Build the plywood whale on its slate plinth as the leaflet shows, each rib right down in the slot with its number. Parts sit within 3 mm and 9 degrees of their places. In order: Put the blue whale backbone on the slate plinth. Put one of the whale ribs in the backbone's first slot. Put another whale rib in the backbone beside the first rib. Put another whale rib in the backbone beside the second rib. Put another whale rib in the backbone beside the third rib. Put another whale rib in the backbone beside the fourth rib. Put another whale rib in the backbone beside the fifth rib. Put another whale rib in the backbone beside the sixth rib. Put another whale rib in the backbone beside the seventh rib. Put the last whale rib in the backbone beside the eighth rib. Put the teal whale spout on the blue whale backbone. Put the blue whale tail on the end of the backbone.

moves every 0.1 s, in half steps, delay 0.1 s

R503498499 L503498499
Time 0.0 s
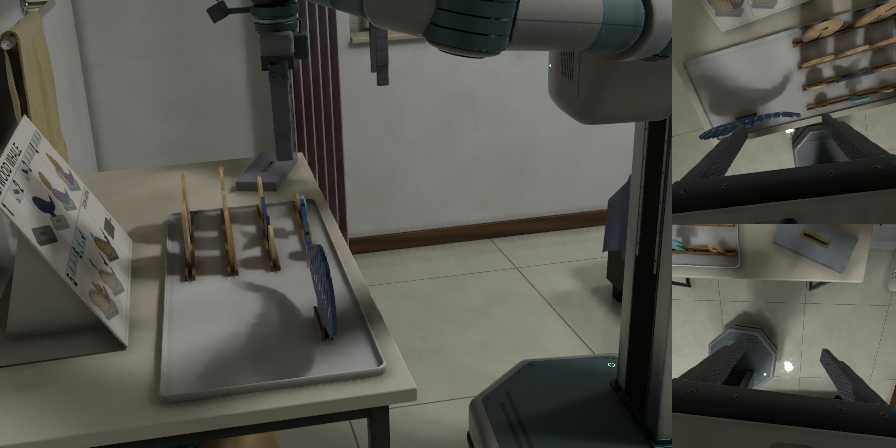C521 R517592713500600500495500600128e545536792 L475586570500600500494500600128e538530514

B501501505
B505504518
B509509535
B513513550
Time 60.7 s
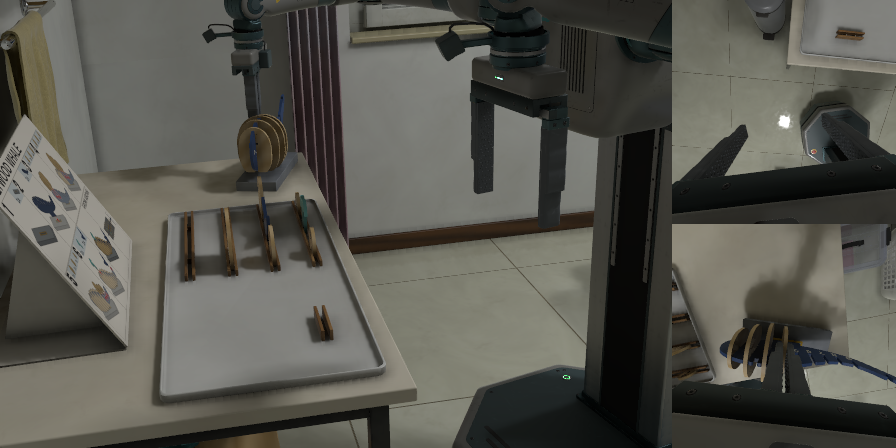C521 R447617721500600501517500599016e518546769 L549589500500600500460500592128e624537464

hold
R503498499
R503482499
R504454498
R503422490500502500500
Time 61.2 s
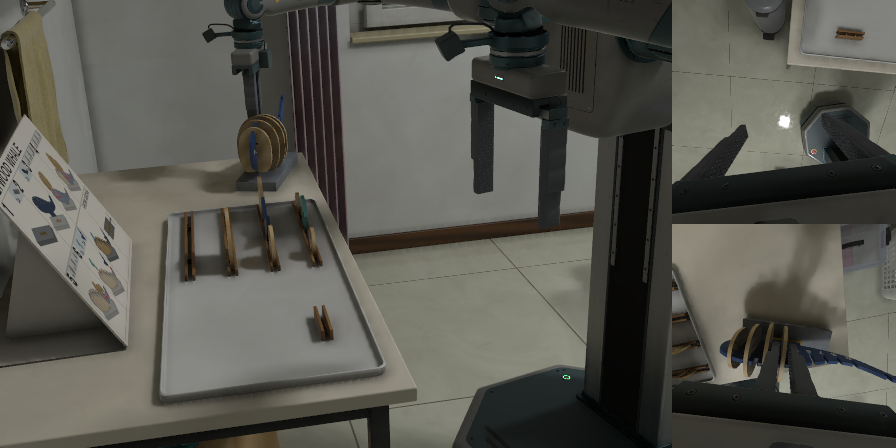C521 R447616721500600501517499599016e518546769 L549589500500600500460500592128e624537464

R502394478500506500500
R501398447500514500500
R500428409500526500500e448470458
R500466377500536500500
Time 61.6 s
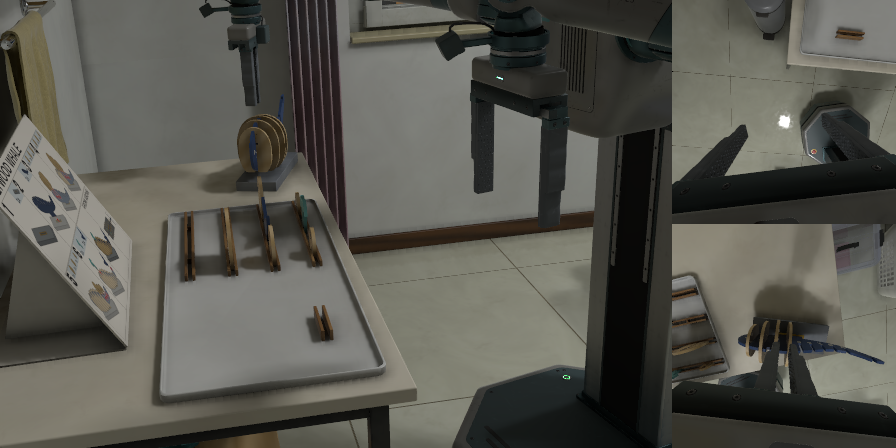C521 R447602716499600500521500598016e516544767 L549589500500600500460500592128e624537464

R499496360500542500500
R501512352500544500514
R501520349500546500500
R501522349500546500500
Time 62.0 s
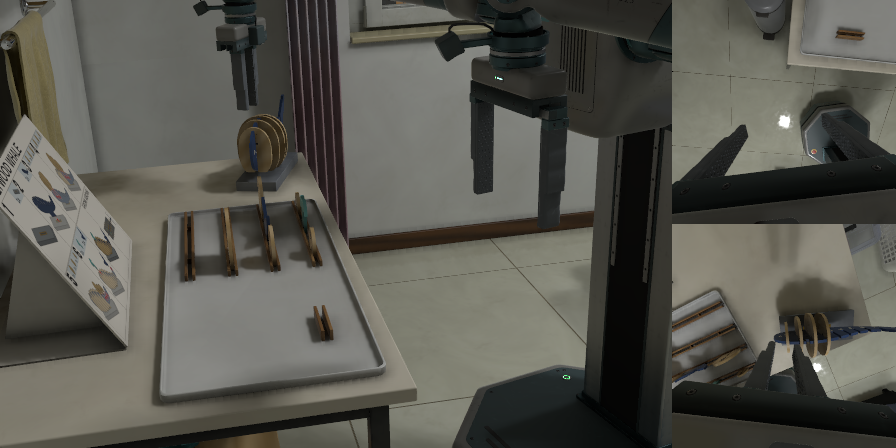C521 R447601694499600501543499590030e506541758 L549589499500600500460500592128e624537464

R501524349500546500500e421488405
R499522348497546501500
R501522349497544501500
R501522349497544501500
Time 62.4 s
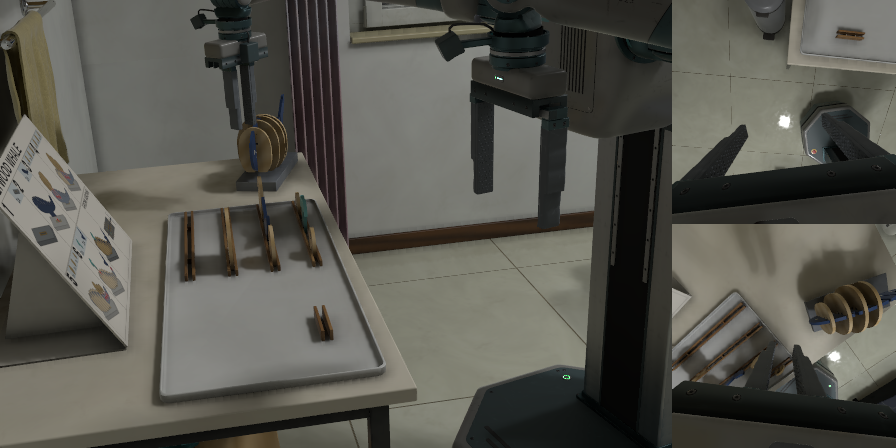C521 R446605671500600501564499577030e493539744 L549589499500600500460500592128e624537464

R501524349499544502500
R499524348499546502500
R499522348499546502500
R500522351497546501500e449504366
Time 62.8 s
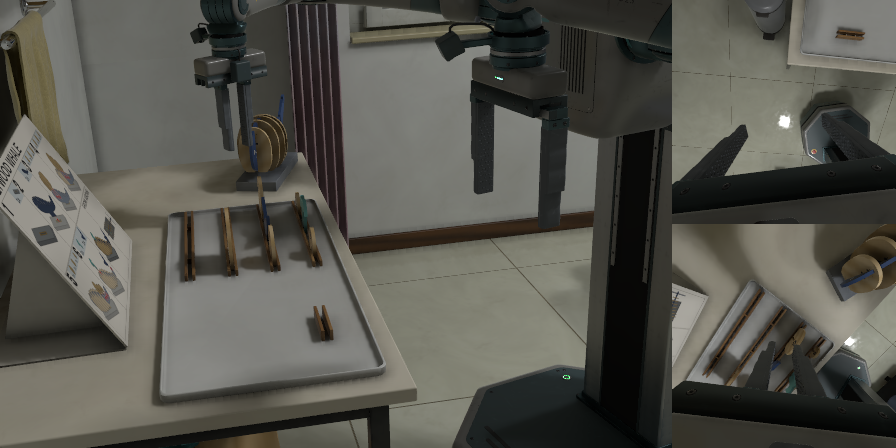C521 R446609647500600501581499559030e483539726 L549589499500600500460500592128e624537464

R500524351497544501500e458502363
R500522351497544501500
R500524351499544502500
R499520360499542502500
